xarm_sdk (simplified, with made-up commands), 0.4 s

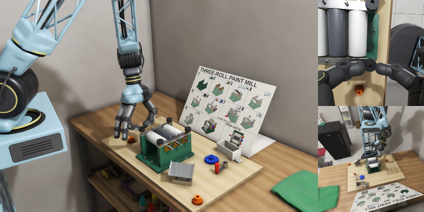R 479 50 148, -1 -25 -97, -98 -19 6, 17, tips 0 -22 158, 30 95 176, 0 18 160, -30 94 177. Base. Camera 84 -971 720, 39 83 -41, 89 -45 -6
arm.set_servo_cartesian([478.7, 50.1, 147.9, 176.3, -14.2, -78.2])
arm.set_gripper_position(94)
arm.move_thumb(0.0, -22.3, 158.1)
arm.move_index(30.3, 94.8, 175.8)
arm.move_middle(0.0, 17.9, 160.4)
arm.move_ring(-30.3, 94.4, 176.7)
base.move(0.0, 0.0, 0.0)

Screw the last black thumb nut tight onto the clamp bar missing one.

arm.set_servo_cartesian([478.8, 50.3, 143.9, 176.3, -13.9, -78.4])
arm.set_gripper_position(12)
arm.move_thumb(0.0, -15.0, 154.5)
arm.move_index(30.3, 94.6, 175.7)
arm.move_middle(0.0, 6.3, 154.7)
arm.move_ring(-30.3, 94.3, 176.8)
